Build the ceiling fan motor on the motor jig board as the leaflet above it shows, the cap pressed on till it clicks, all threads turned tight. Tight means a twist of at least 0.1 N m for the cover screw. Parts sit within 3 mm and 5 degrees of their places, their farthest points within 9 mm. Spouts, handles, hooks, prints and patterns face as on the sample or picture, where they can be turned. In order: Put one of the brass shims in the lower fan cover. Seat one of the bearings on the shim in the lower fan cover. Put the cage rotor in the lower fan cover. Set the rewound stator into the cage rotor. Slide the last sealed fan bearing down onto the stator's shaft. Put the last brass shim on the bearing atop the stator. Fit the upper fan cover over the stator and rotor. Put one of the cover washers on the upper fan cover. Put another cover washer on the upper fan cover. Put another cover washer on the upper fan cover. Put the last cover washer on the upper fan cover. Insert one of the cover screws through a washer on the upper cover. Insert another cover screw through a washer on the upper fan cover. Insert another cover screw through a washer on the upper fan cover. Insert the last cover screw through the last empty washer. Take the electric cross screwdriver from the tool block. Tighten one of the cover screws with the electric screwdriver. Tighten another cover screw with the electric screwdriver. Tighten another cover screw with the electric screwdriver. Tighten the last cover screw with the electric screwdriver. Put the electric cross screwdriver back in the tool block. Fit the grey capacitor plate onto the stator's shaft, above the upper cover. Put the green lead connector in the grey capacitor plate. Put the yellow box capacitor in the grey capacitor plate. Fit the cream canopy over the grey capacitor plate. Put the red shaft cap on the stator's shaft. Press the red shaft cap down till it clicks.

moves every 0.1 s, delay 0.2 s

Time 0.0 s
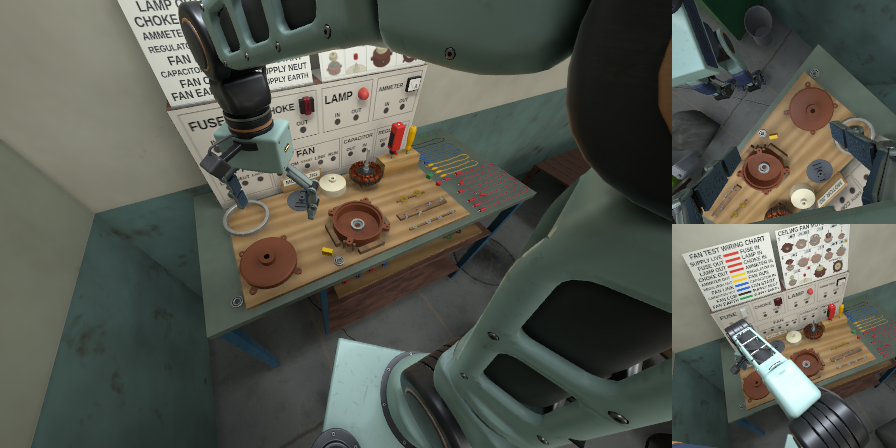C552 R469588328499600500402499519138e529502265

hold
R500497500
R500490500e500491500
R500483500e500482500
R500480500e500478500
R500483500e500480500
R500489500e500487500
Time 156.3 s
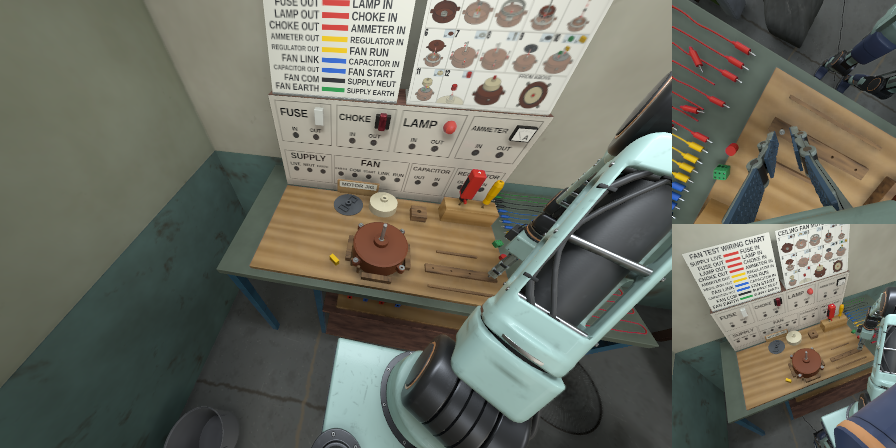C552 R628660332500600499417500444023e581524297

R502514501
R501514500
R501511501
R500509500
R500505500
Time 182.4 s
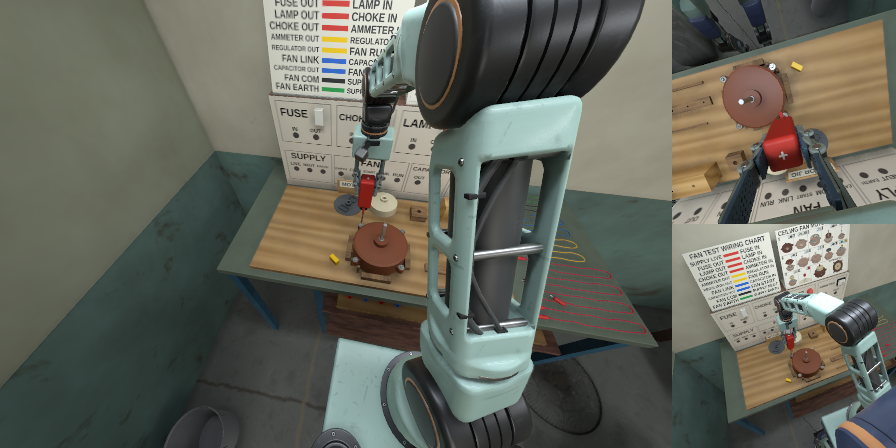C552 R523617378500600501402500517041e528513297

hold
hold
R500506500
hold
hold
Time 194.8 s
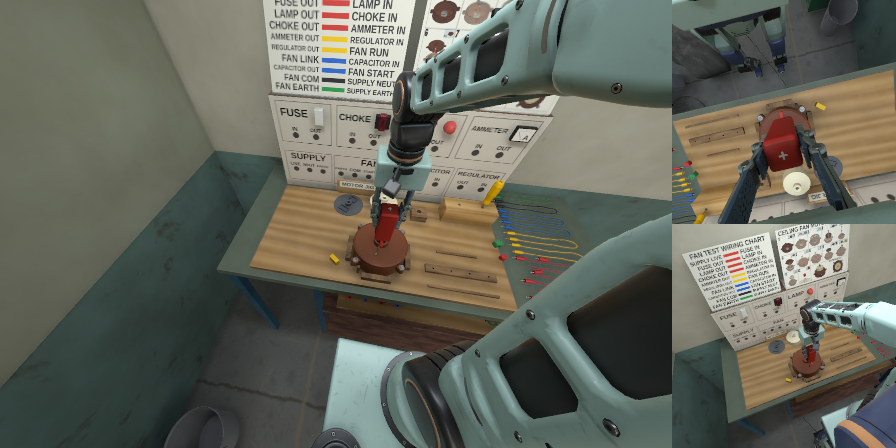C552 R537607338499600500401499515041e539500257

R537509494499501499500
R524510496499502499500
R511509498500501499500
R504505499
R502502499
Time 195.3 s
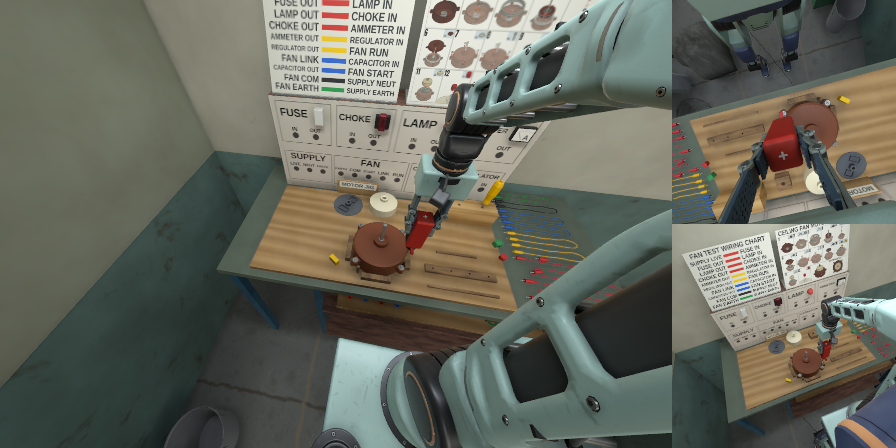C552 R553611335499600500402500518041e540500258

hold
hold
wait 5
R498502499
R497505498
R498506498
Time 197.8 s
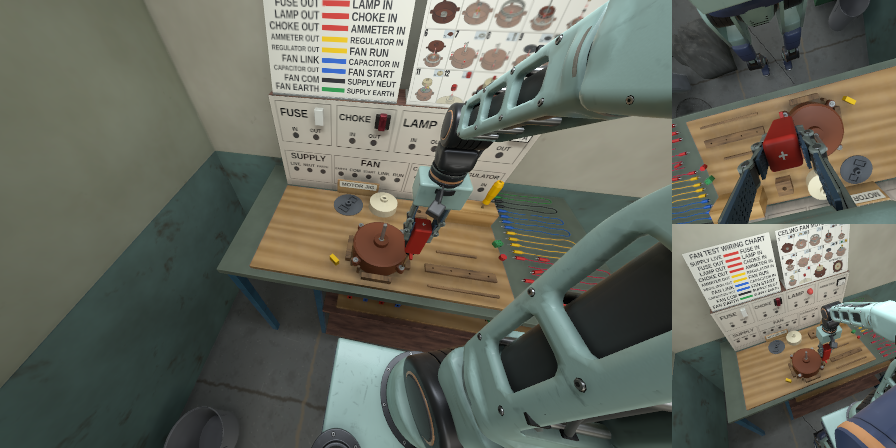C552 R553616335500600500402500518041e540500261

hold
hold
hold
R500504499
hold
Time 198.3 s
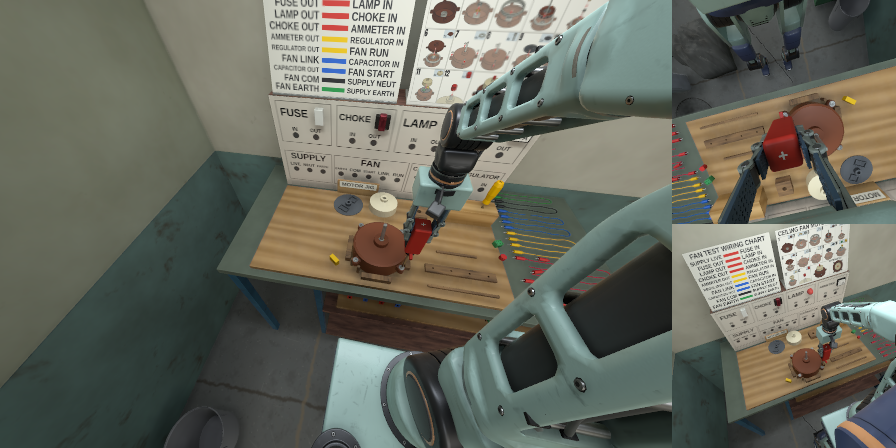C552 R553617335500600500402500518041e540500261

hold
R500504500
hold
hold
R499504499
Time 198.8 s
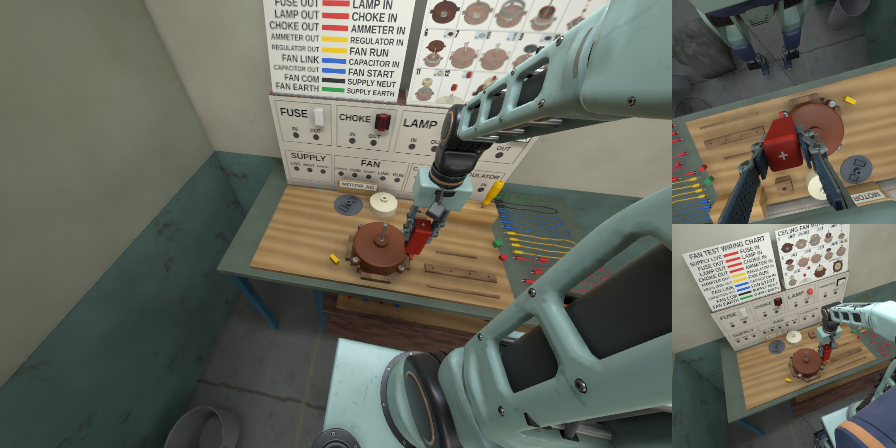C552 R553617335500600500402500518041e540500261

hold
R500505500
R500505500
hold
hold
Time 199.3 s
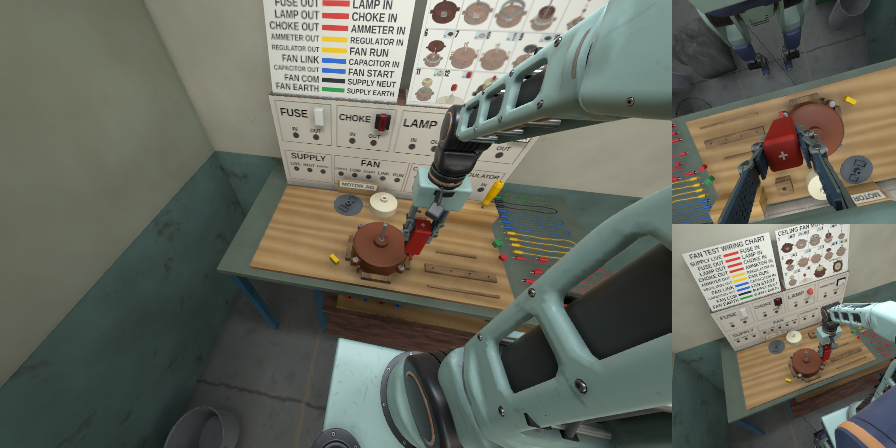C552 R553617335500600500402500518041e540500261

hold
hold
hold
hold
hold
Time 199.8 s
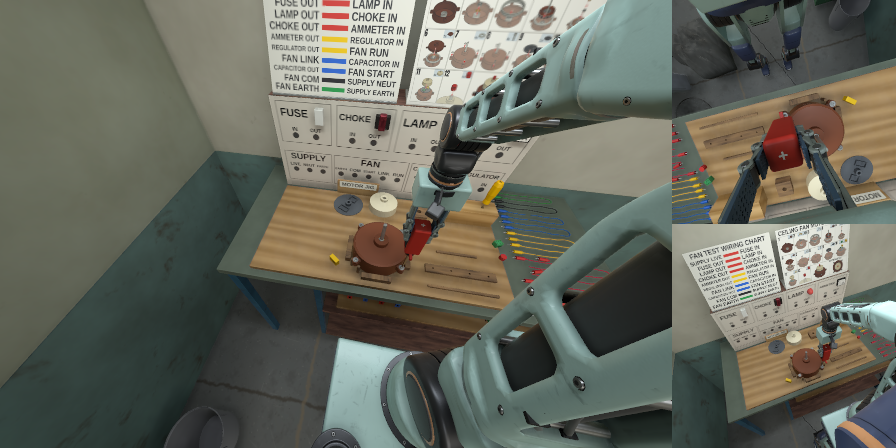C552 R553617335500600500402500518041e540500261

hold
R500504499
hold
hold
R500504500
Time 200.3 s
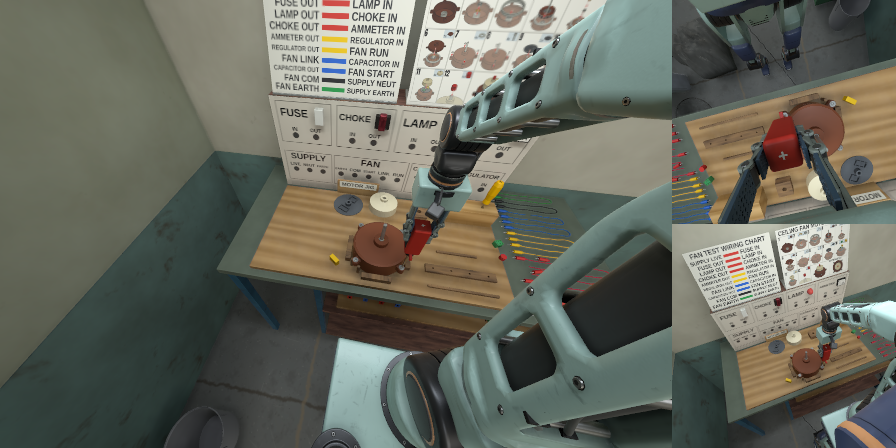C552 R553617335500600500402500518041e540500261

hold
hold
R500505499
hold
hold
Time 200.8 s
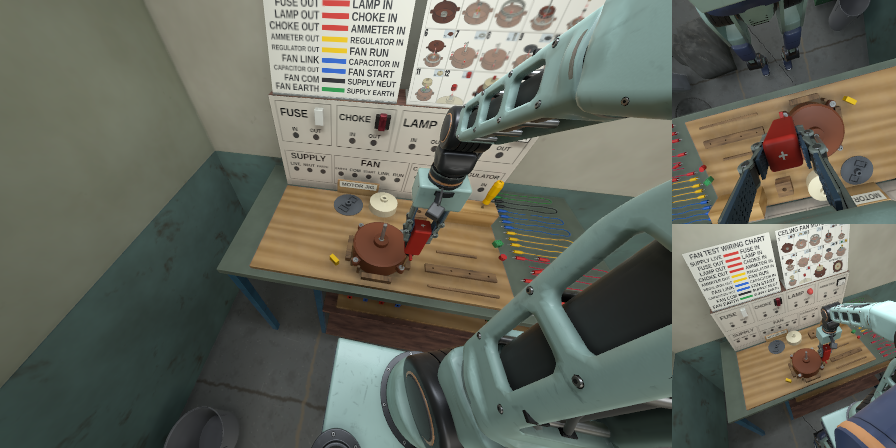C552 R553618335500600500402500518041e540500262

hold
hold
R500505500
hold
hold
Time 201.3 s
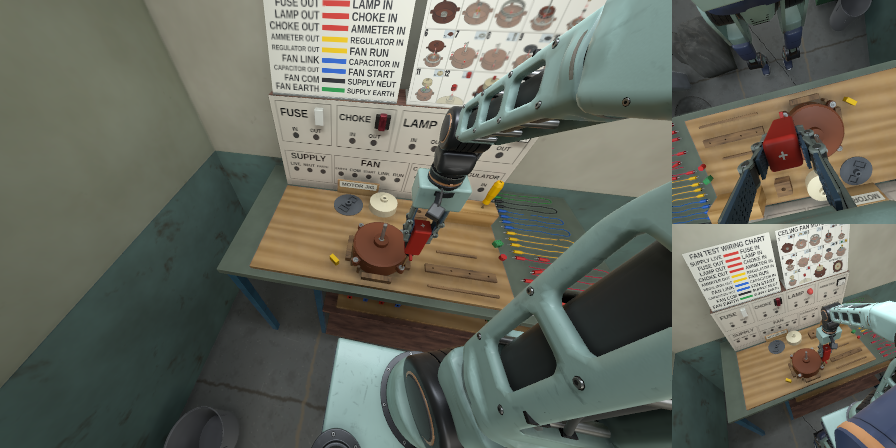C552 R553618335500600500401500516041e540500262

hold
hold
hold
hold
R500503499500501501500
R500502499500499501500
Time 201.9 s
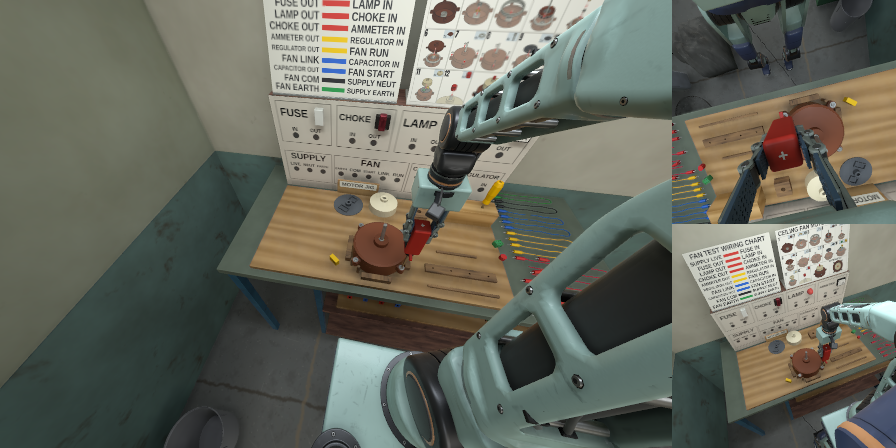C552 R553618335500600500401500516041e540500262

R500500499500498500500
R500498500500497500500
R500495500
R500493500
hold
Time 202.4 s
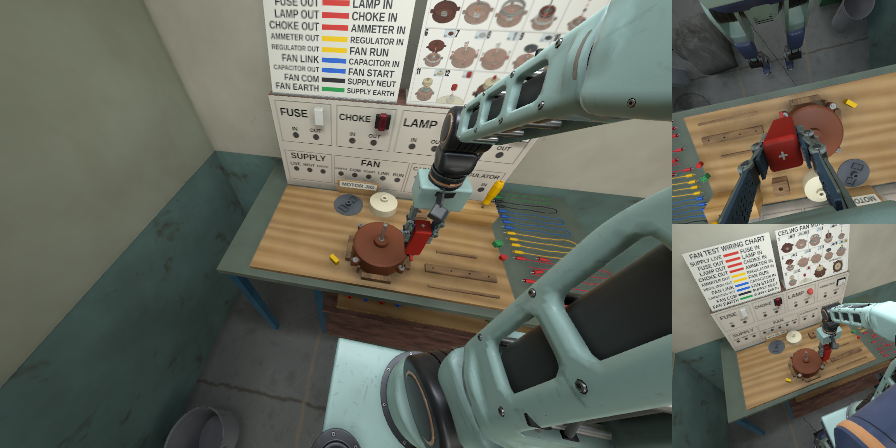C552 R553617335500600500401500513041e540500261

hold
hold
R500491500
R503483502
R513482513
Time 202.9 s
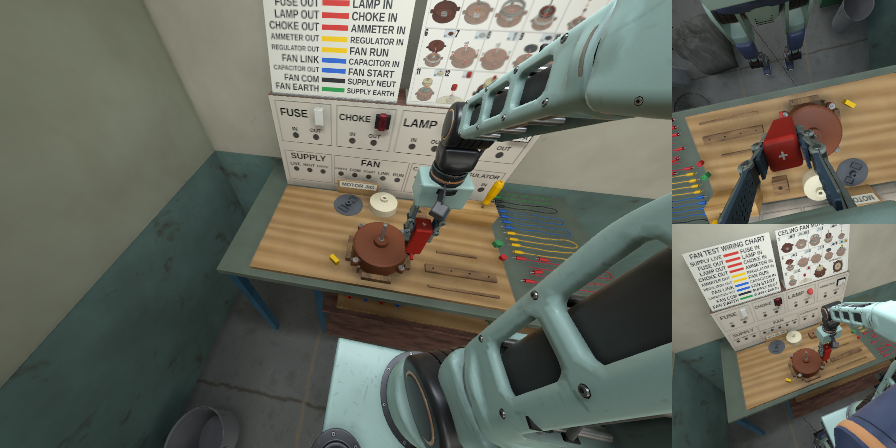C552 R553616334500600500401500513041e540500260

R525486525500501500500
R534490534
R538492537500501500500e498508542
R539494538
R538496539501501499500
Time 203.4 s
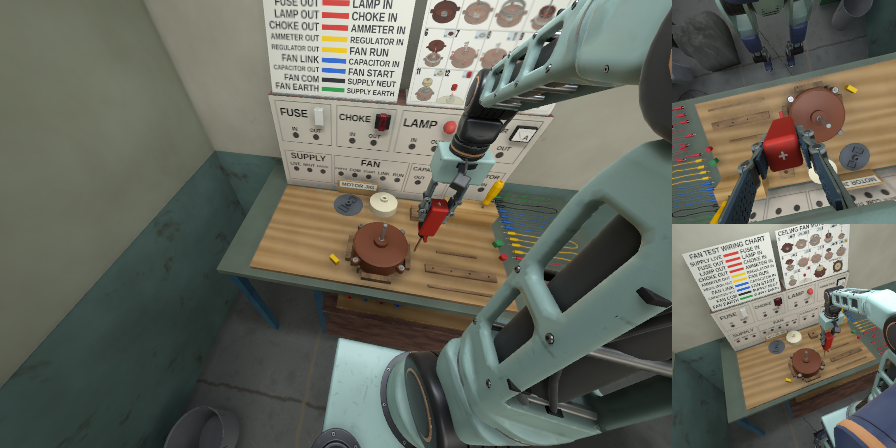C552 R567608348499600499401499514041e540502273

R540498538
R540498538501501499500
R539498538
R539499538501501499500
R539500538
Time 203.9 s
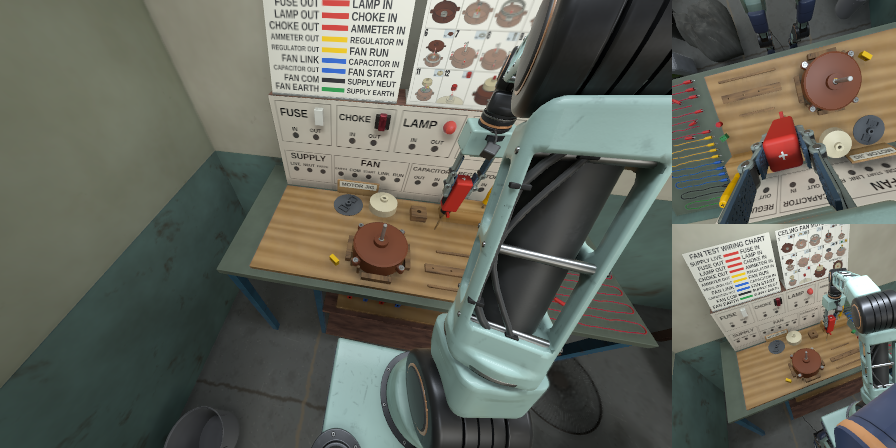C552 R586607367500600499401500515041e544510292

R538501539501501500500
R539501540
R539502538501501499500
R534503533
R528504529502501499500
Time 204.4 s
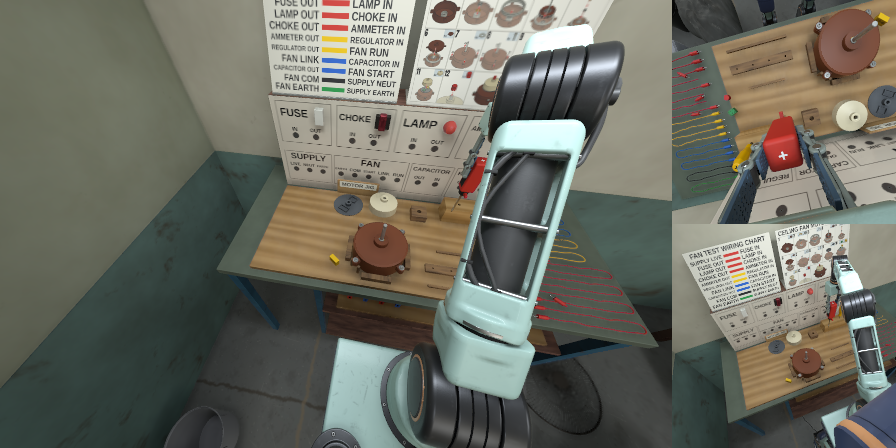C552 R608608388499600499401499516041e557528314

R522505524
R515506516
R509505509
R504501505
R502499502
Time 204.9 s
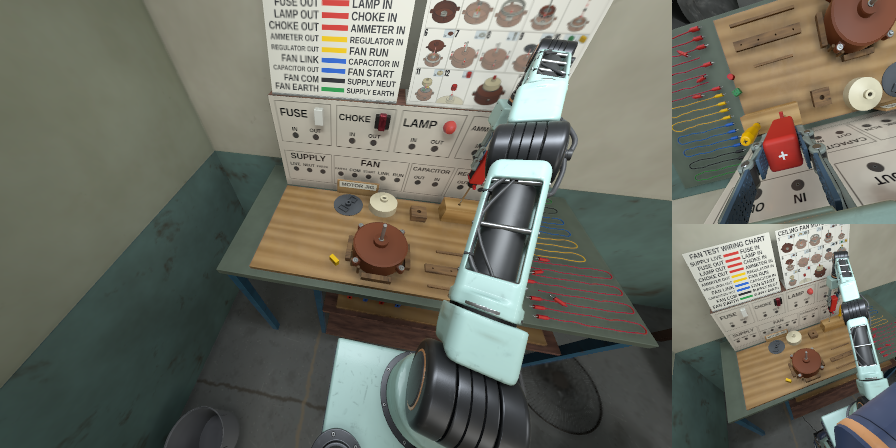C552 R620612400500600500402500518041e574553325

hold
hold
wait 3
R500503500
R499507499
R499508499
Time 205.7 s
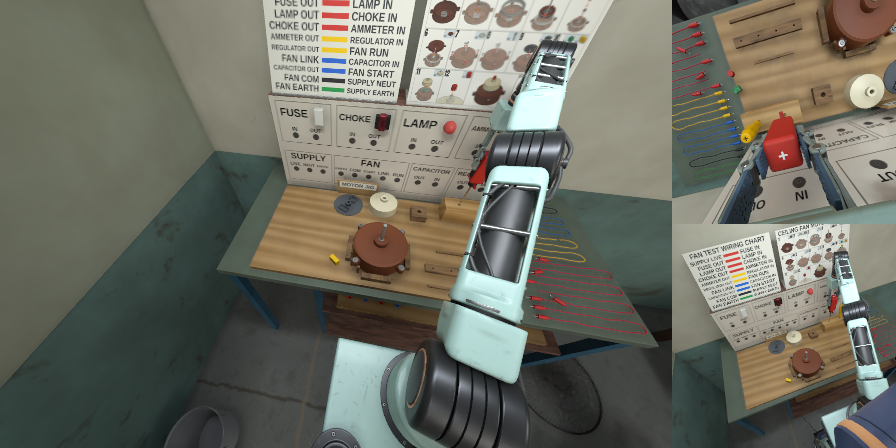C552 R621612401500600500402500517041e576557326

R499507499
R500511499
R501517500
R500522500
R500523500
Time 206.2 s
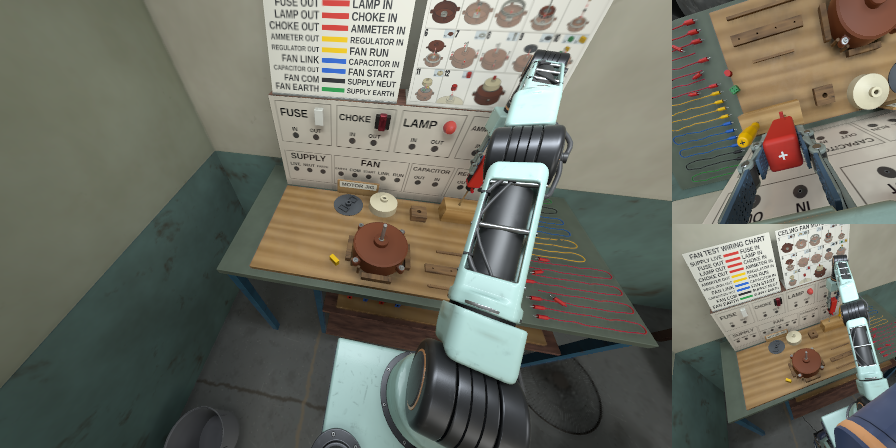C552 R621619401500600500402500517041e574554326

R500518500
R499512499
R499508499
R500506500
hold
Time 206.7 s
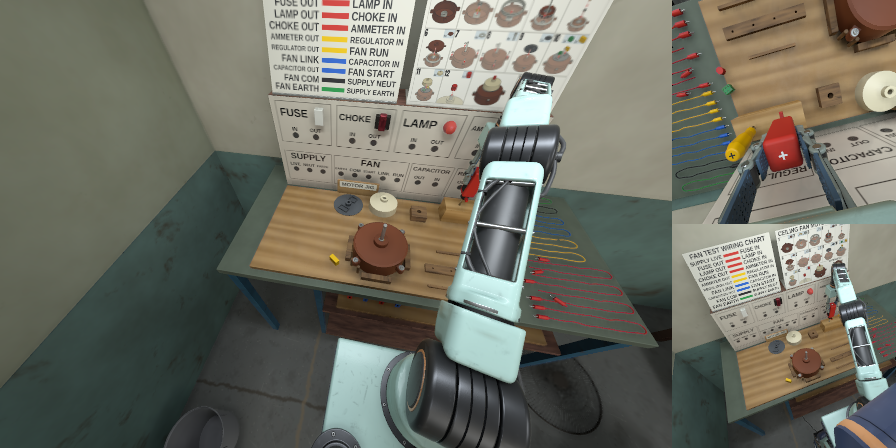C552 R621629401500600500402500518041e573555327

hold
hold
hold
R500500499500500500517
hold
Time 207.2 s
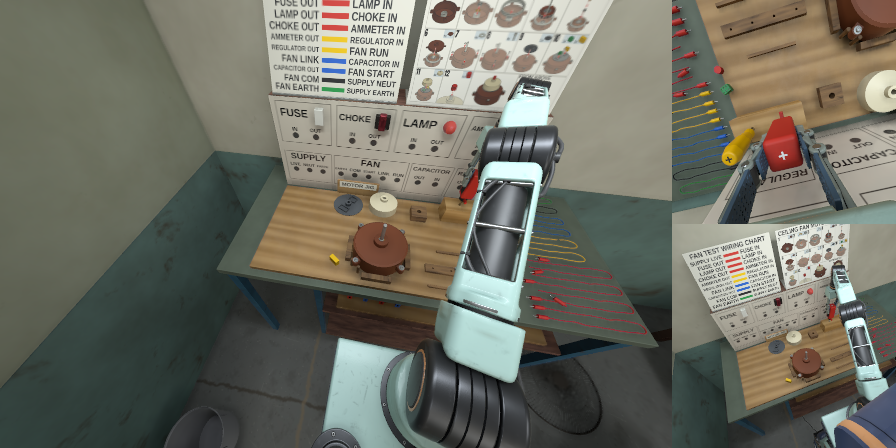C552 R621630401500600500402500518041e573555327

hold
hold
hold
hold
hold
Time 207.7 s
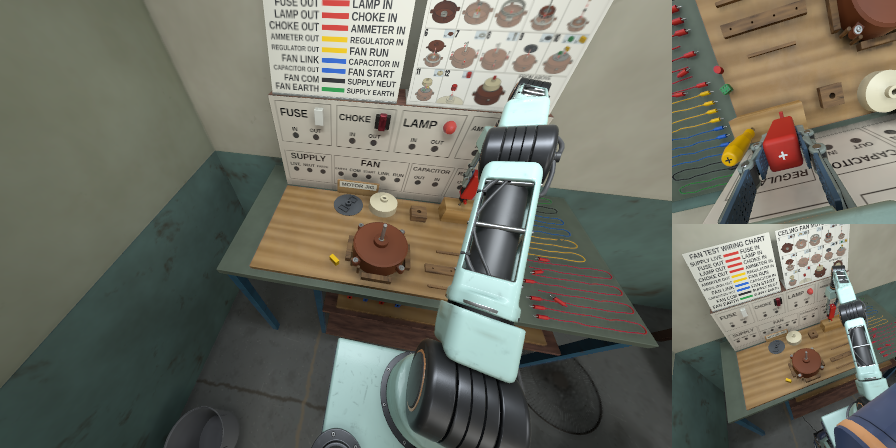C552 R621631401500600500402500518043e573555327

hold
hold
hold
R498500492
R496500482
R495499472
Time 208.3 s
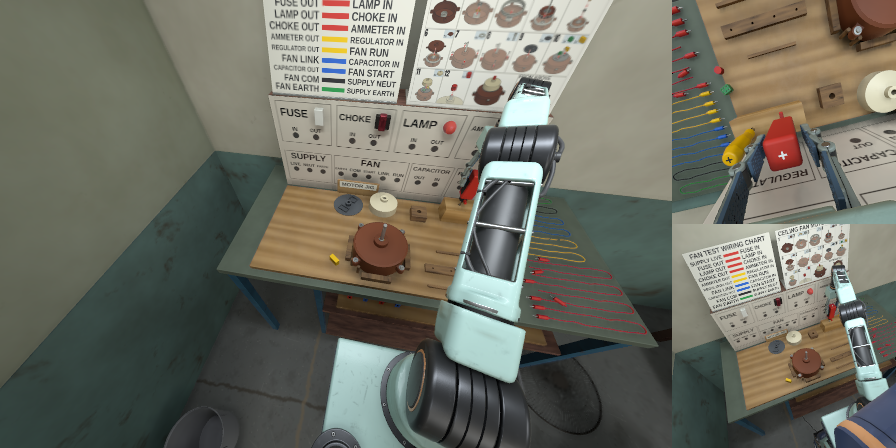C552 R621631400500600500402500518059e572553326

R493498468e482465485
R488494475499498500500
R482490486499495500500
R469494492499491500500
R456502493500488500477
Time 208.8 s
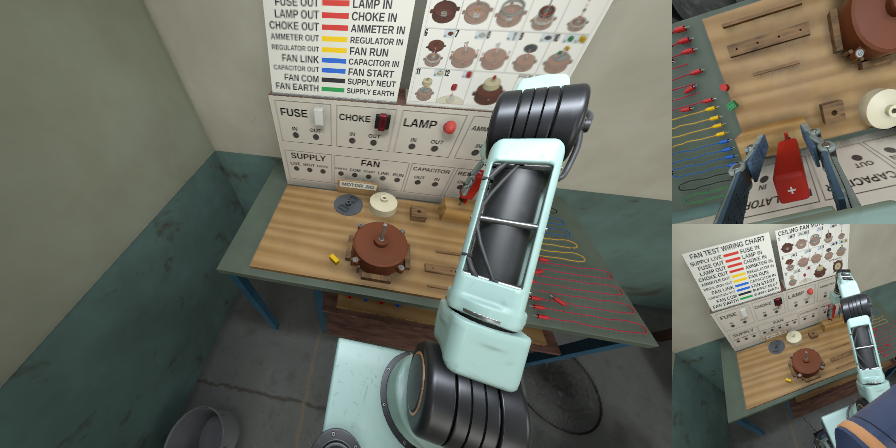C552 R617629388500600501401500517059e565538321

R449507494500487500500
R448510496499486500500
R449512499499486500500
R449513502499486501500
R449513504500486501500
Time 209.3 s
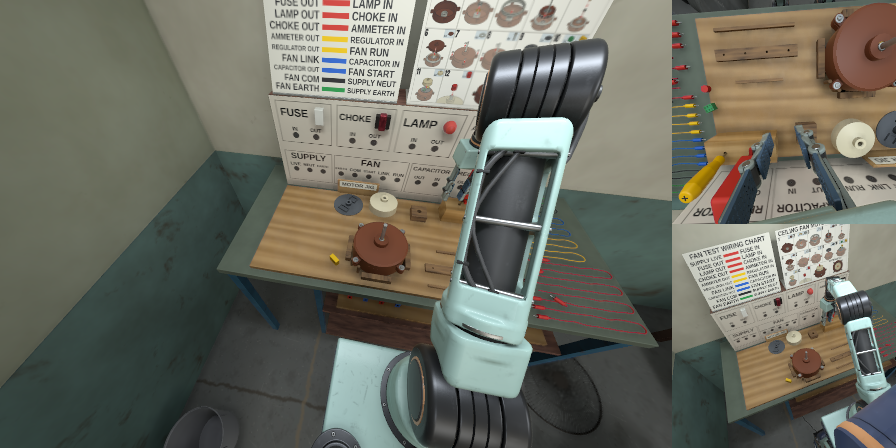C552 R595630384500600501400500495035e552527314

R450514507500486500500
R451514510500486500500e479504505
R451515512499486500500
R453516515500486500500
R453516518500485501500
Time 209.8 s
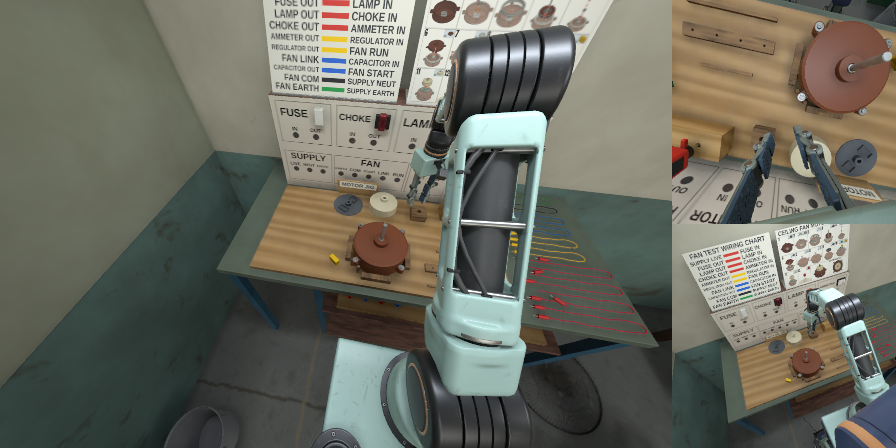C552 R565638388500600500406501466036e539526315

R455516520500486501500
R455516522500486500500
R456517524500486500500
R458517526501486500500
R460518529501486501500
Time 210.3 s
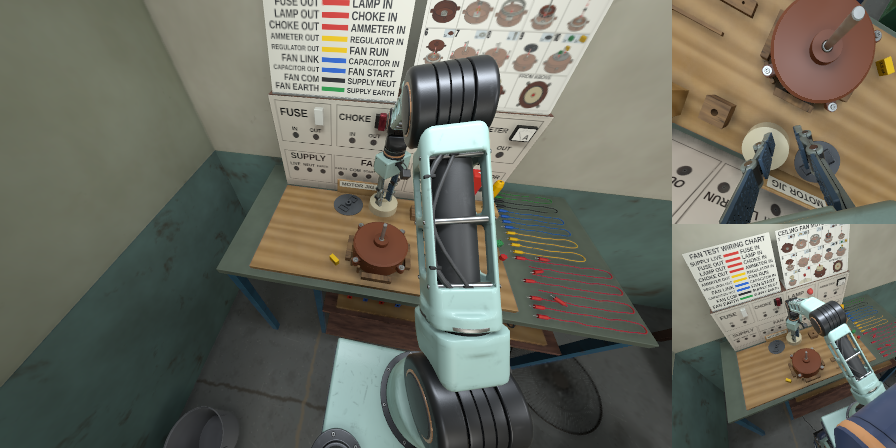C552 R539647398501600499418500442036e531536323

R461518530500486501500
R465519530501487500500
R470519527501488500500
R480515519501492500500
R490511511501495500500
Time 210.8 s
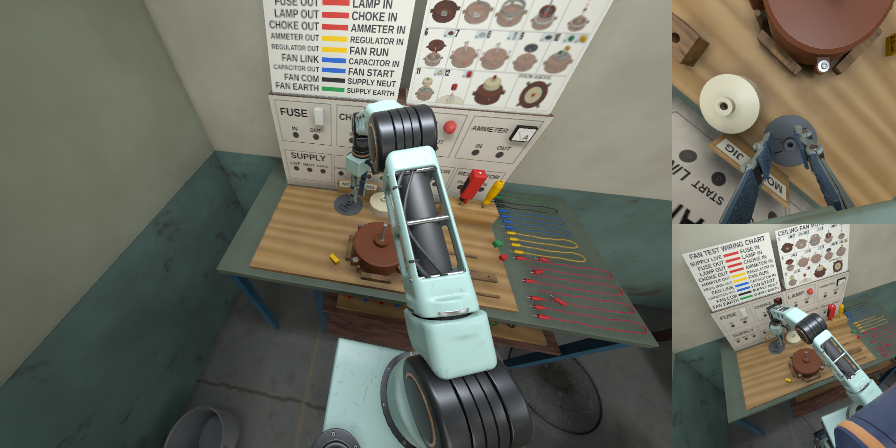C552 R520656412500600499434500425036e525552332

R495506505
R498503503501499501500
hold
hold
hold
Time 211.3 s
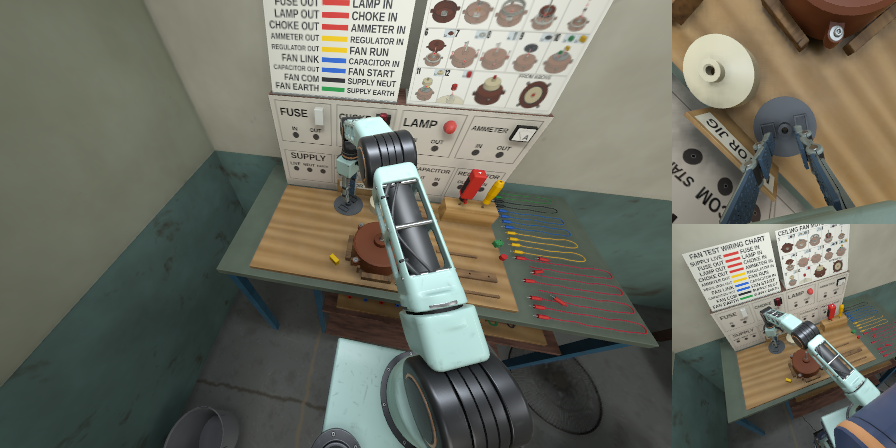C552 R514662418500600500441500419036e523562336

hold
hold
R499505499
R499509498
R499513498
R500513499
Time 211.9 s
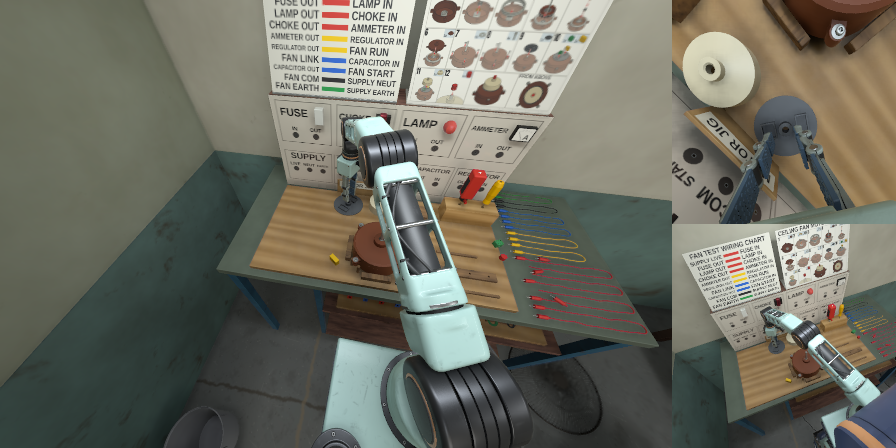C552 R514662418500600500441500419036e523562336

R500512499
R500508500
R500504500
hold
hold
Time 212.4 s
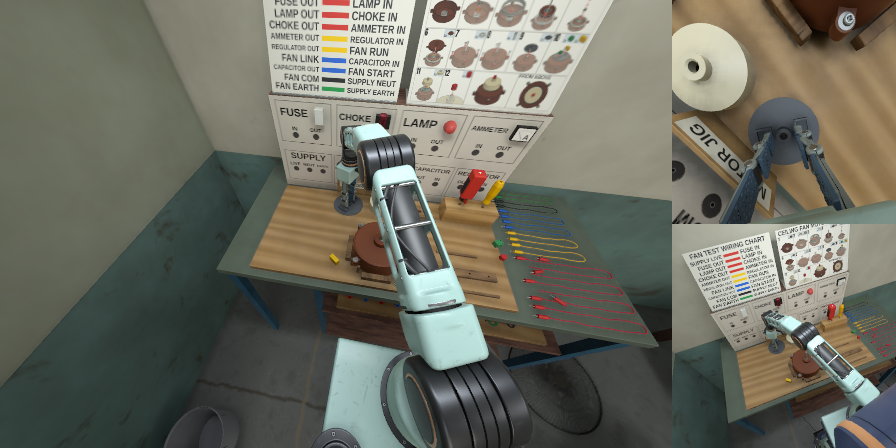C552 R514668417500600500441500419036e523565336

R500500500500499500486
R500500500
hold
hold
hold
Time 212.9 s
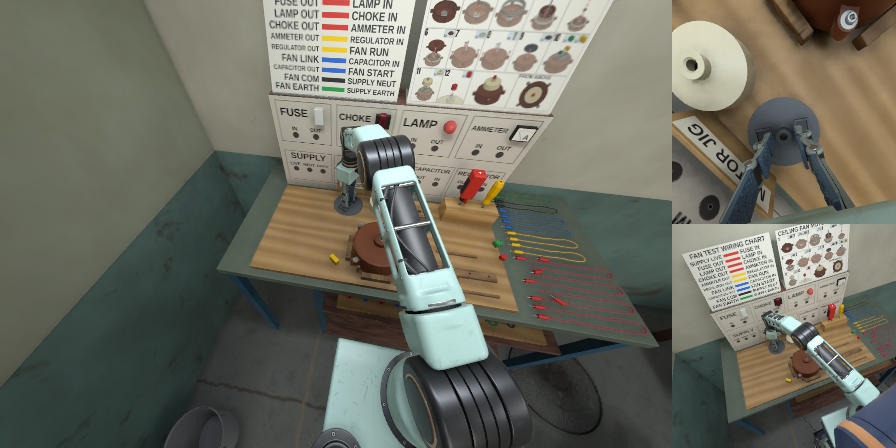C552 R514669417500600500442500418036e523565337

hold
hold
hold
R500500500500500500494
hold
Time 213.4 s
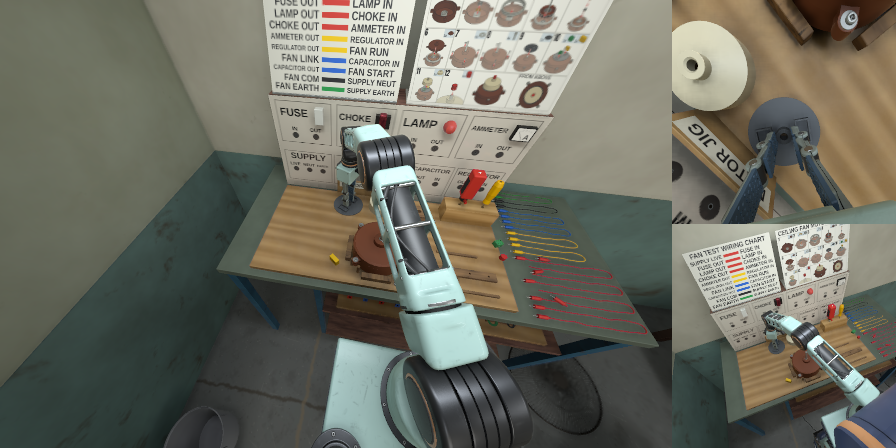C552 R514669417500600500442500418025e523565337

hold
R500493500500501500500
R500485500500503500500
R501481498500509500500
R503483496499516500500
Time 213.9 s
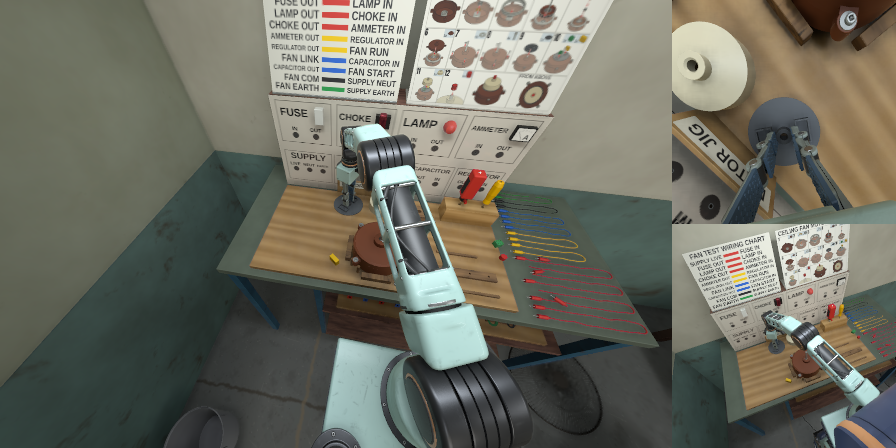C552 R514668417500600500442500419025e523564336

R504483495500518500500
R505484493500518500500
R505484492500519500500e495483492
R506485491499519500500
R507486491499518500500
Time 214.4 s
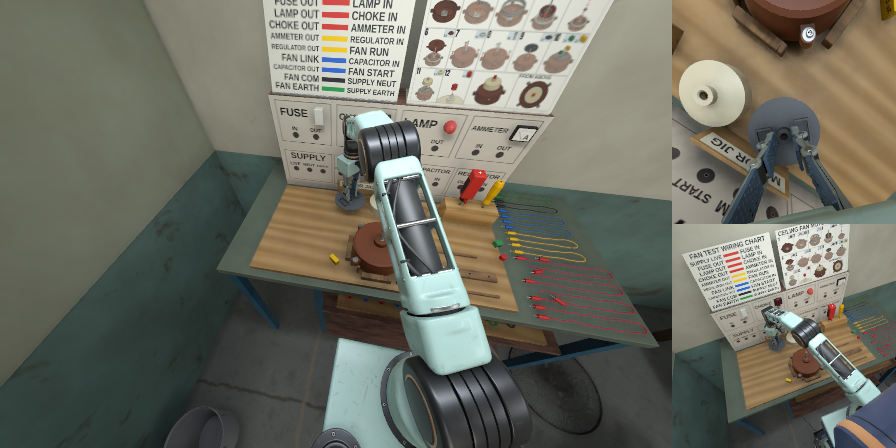C552 R516658415500600500420500440025e522555333

R508487490500518500500
R508487489500518499500
R507487489500518499500
R508488489500518500500
R509488489500518500500
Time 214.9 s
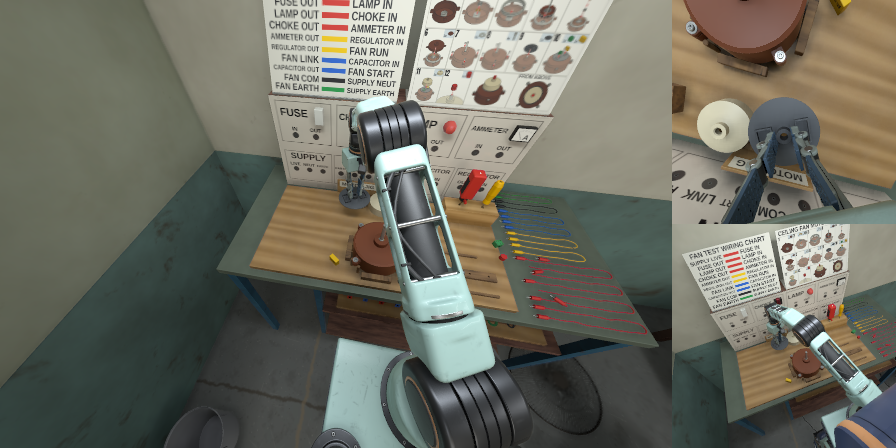C552 R519651410500600500405500468025e521547329

R509488489499518500500
R508488489499518500500
R508489488500518500500
R509489488500518500500
R509489488500518500500
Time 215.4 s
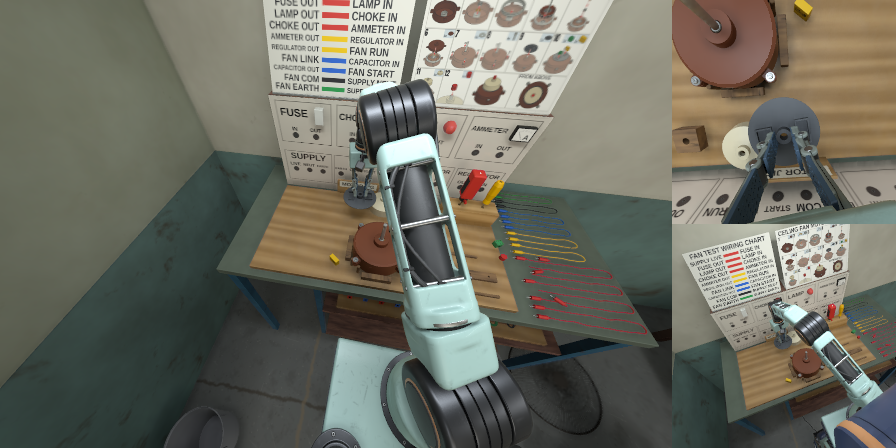C552 R524644404500600500400500505025e521538322

R509490488499518500500
R508490488499518500500
R509490488500519499500
R510490487500519499500
R509490487500518500500
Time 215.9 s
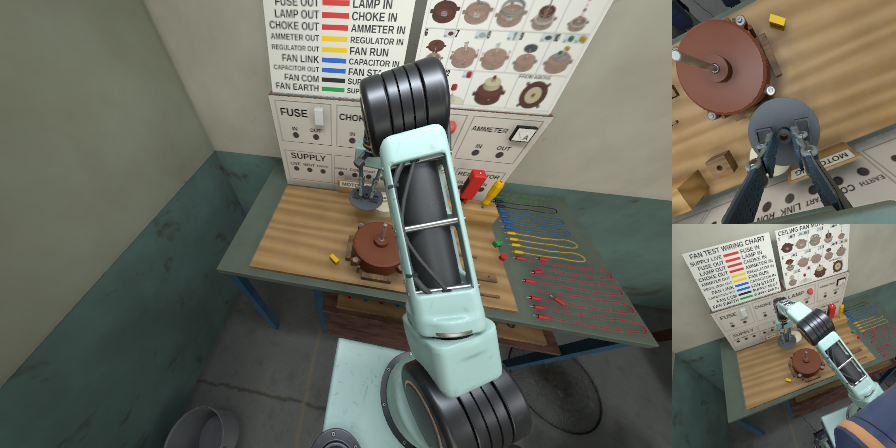C552 R528639398499600500407500536025e521532318

R509491488500518500500e496491490
R509491488499518500500e495492491
R509491487499518500500
R510491487500518500500
R510492487500518500500
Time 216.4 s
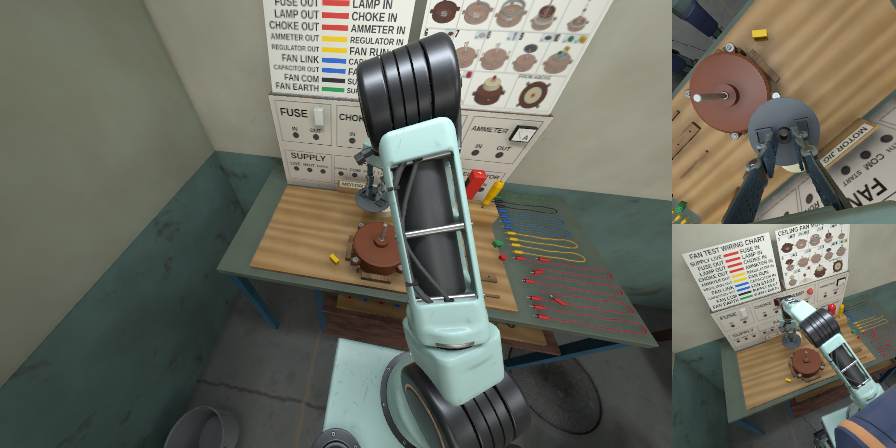C552 R534634391500600500425500566025e519527312

R510491487500518500500
R510492487500518499500
R510492487499518499500
R509493487499518500500
R510493487500518500500
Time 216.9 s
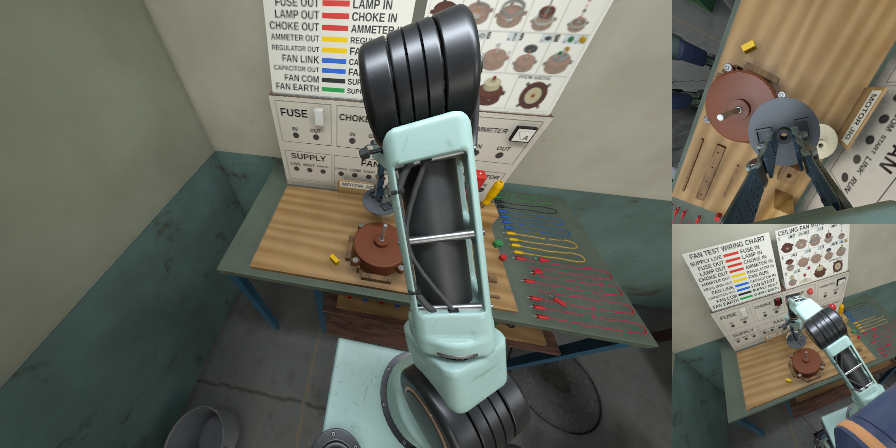C552 R539629384500600500452500588025e519522306

R510493486500518500500
R510493486500518500500
R511495486500518500500
R510497487500517500500
R508500489499516499500
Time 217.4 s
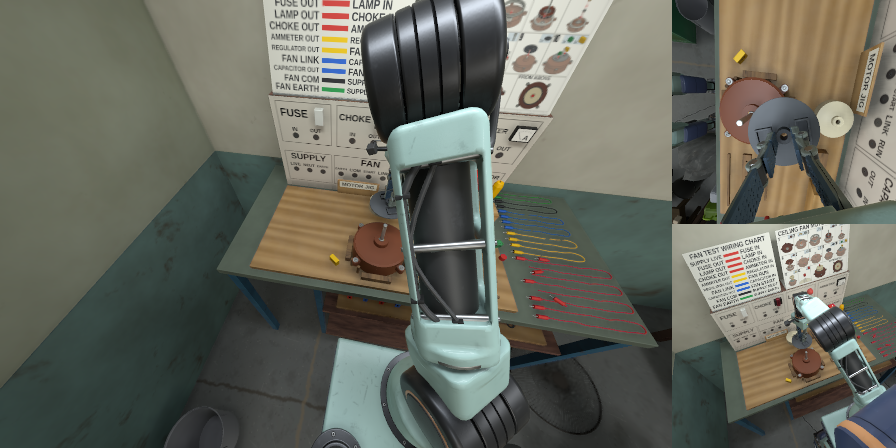C552 R545625376499600500488500599025e519517300

R506502491499513499500
R503503495500508500500
R502501498
R501500500500501500500
R500500500
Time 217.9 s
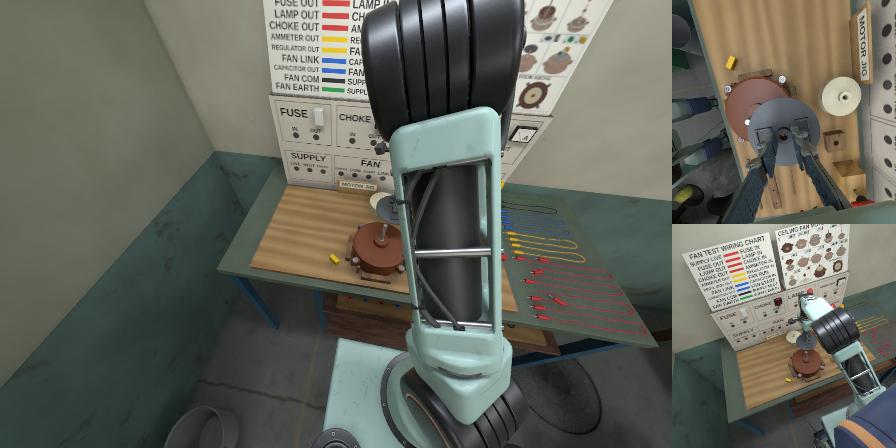C552 R548625371500600500511500599025e519516298

hold
hold
hold
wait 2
R494500492
R487500483
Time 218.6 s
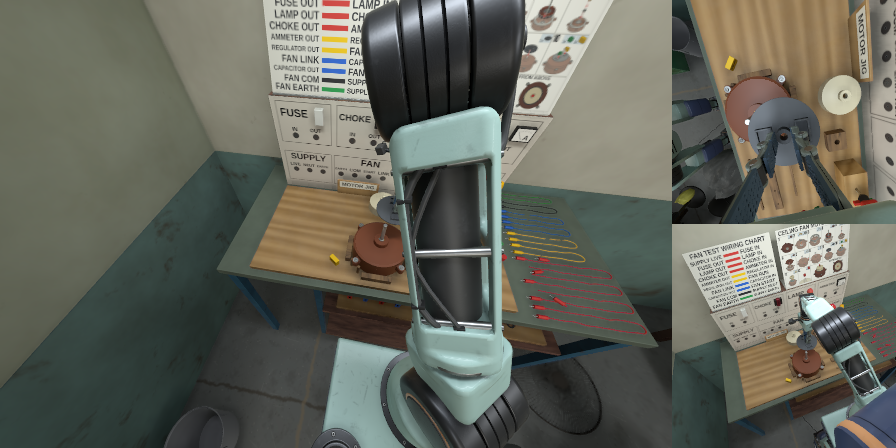C552 R549626371500600500512500599025e519516298

R481499474
R479499471e496488473
R483501477
R489502485
R495504493
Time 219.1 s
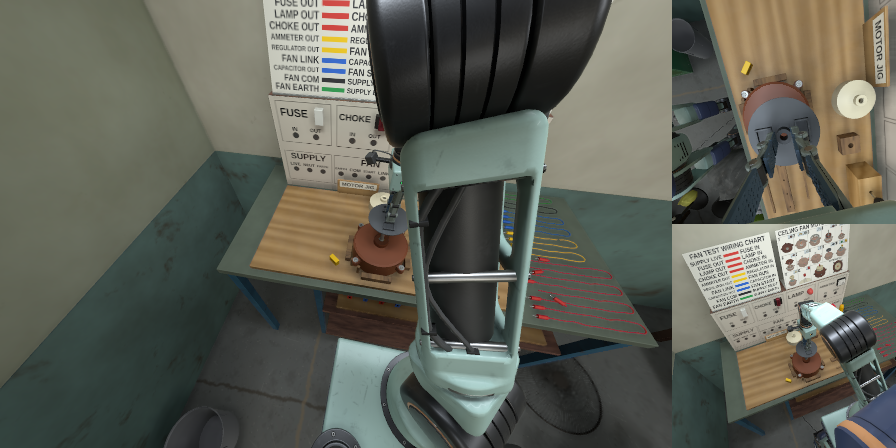C552 R540625360500600501512499599025e518511289

R498505498
R500506500
R500506500
hold
R500501500
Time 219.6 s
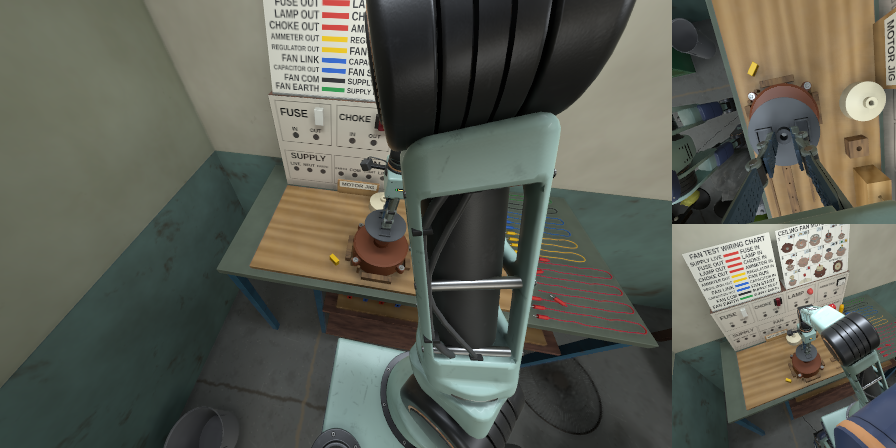C552 R538628357500600500512500599025e517510286

hold
hold
R500506500
R500514500
R500521500
R500524500
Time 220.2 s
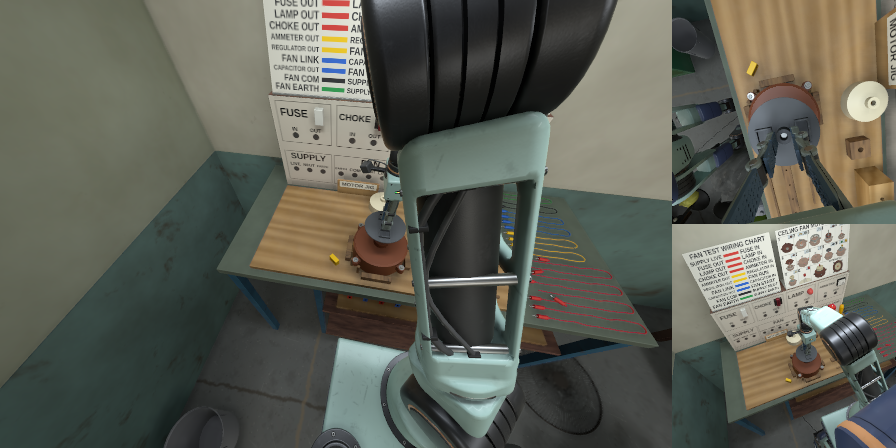C552 R538630357500600500512500599025e517510287

R500524500
R499521500
R499515500
R499510500
R500507500
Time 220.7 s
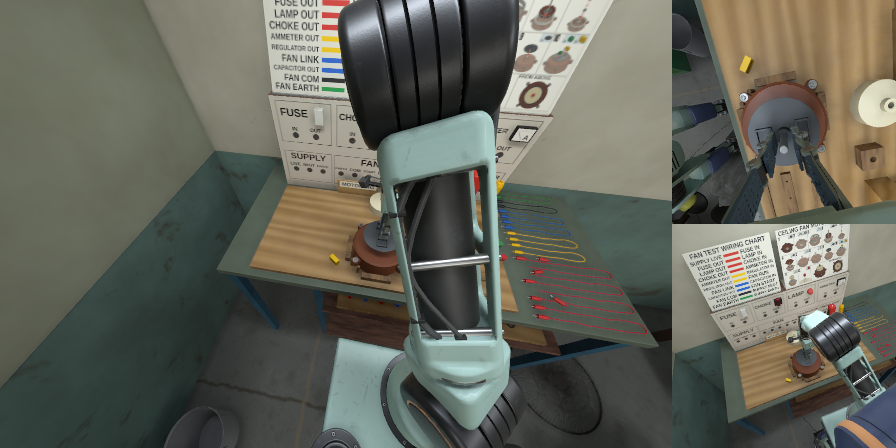C552 R538642357500600500512500599025e514515294

R500506500
hold
R499501500
hold
hold
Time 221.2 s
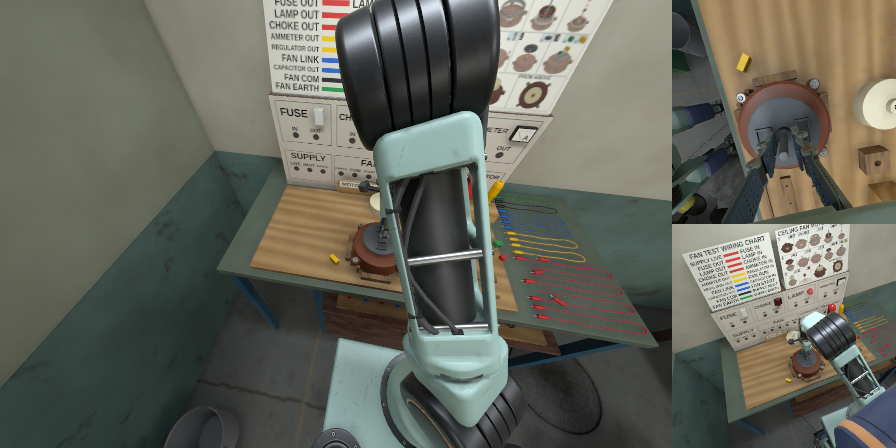C552 R538646357500600500512500599025e514516297

R500500500500499500510
hold
hold
R500500500
hold
hold
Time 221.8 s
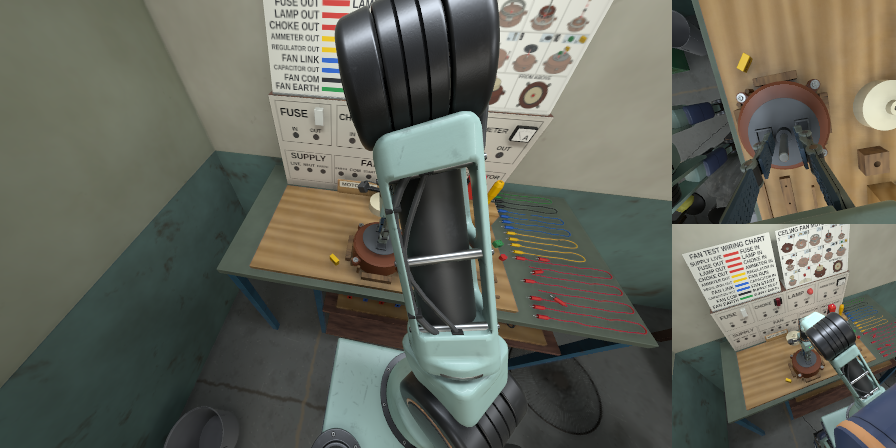C552 R538646357500600500511500599035e514516297

R500491500
R500482500
R500476500
R501475500
R501473500
